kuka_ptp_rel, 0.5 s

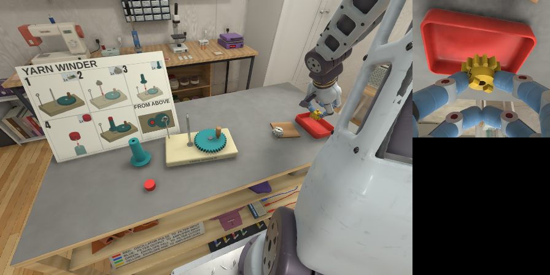R joints 41 17 120 -52 26 -6, 671 -426 91, 9 -53 -84, 99 16 0, 21, tips 19 -18 147, 18 19 146, -18 7 142, -18 -6 142. Torso joints 314. Camera 318 162 451, 68 -24 -69, -34 -94 0

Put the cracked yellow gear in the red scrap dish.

PTP_REL {A1 0.81, A2 1.02, A3 -0.97, A4 -0.10, A5 -0.05, A6 -0.24}
GRIP(6.7)
